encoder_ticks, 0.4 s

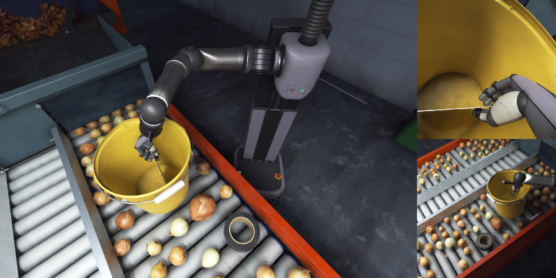R joints 125 74 57 74 79 87 -84, 486 -508 1070, 18 30 -94, -7 -95 -32, 14, tips 12 26 105, 17 53 105, 3 53 105, -11 53 102. Torso joints 827. Camera 802 -263 1620, -60 -10 -79, -13 99 -3
3468,2895,2700,2889,2949,3033,1088,14,12,26,105,17,53,105,3,53,105,-11,53,102,827

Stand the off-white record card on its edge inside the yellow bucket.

3465,2898,2698,2895,2948,3029,1094,14,12,26,105,17,53,105,3,53,105,-10,53,102,827
